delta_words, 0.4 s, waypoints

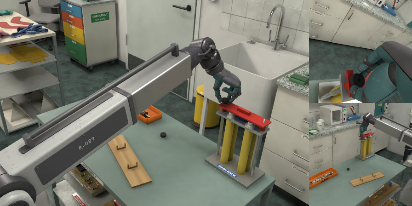R 273 542 1005, 0 100 2, 100 0 8, 19, tips 13 29 122, 24 62 123, 6 65 123, -8 29 64, -17 31 57. Base. Camera 818, 1 49 87, 100 -2 0

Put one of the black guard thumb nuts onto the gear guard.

R left 1 down 1 near 1 cw 49 close 15t504515496i499492498m500492497r500500500l501500501 B500500500
